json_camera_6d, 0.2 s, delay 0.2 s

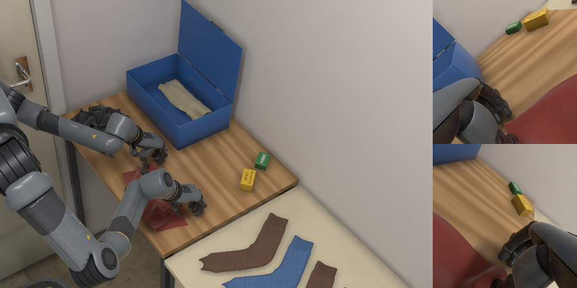R -94 202 1805, -6 71 70, 85 -33 41, 30, tips 17 23 123, 26 70 125, 6 70 124, -15 69 121. L -210 61 1939, -8 72 69, -84 33 -43, 26, tips 17 -25 123, 25 -67 124, 6 -67 124, -14 -67 122. Base. Camera 2242, 7 -71 -70
{"right": {"position": [-0.094, 0.202, 1.805], "rotation": [-0.528, -0.616, 0.584, 0.847, -0.333, 0.414], "gripper": 0.030, "thumb": [0.017, 0.023, 0.123], "index": [0.026, 0.070, 0.125], "middle": [0.006, 0.070, 0.124], "ring": [-0.015, 0.069, 0.121]}, "left": {"position": [-0.210, 0.061, 1.939], "rotation": [0.540, 0.614, -0.575, -0.838, 0.330, -0.434], "gripper": 0.026, "thumb": [0.017, -0.025, 0.123], "index": [0.025, -0.067, 0.124], "middle": [0.006, -0.067, 0.124], "ring": [-0.014, -0.067, 0.122]}, "base": [0.000, 0.000, 0.000]}

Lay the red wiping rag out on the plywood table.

{"right": {"position": [-0.094, 0.200, 1.803], "rotation": [-0.528, -0.616, 0.584, 0.847, -0.333, 0.414], "gripper": 0.030, "thumb": [0.017, 0.023, 0.123], "index": [0.026, 0.070, 0.124], "middle": [0.006, 0.071, 0.124], "ring": [-0.015, 0.071, 0.121]}, "left": {"position": [-0.210, 0.059, 1.937], "rotation": [0.540, 0.614, -0.576, -0.838, 0.330, -0.434], "gripper": 0.026, "thumb": [0.017, -0.026, 0.123], "index": [0.025, -0.068, 0.125], "middle": [0.006, -0.068, 0.124], "ring": [-0.015, -0.067, 0.121]}, "base": [0.000, 0.000, 0.000]}
